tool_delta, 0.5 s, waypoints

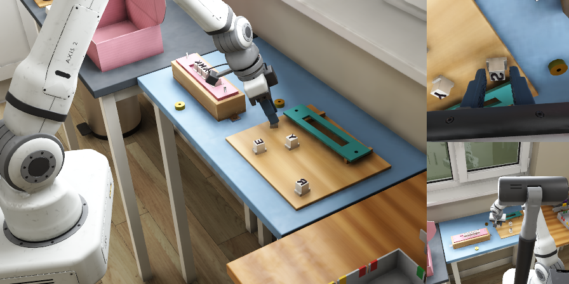R 62 838 1231, 35 94 1, -3 0 100, 30. Camera 877, -5 59 80, 100 9 0

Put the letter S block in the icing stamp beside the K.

R500500506500500500484
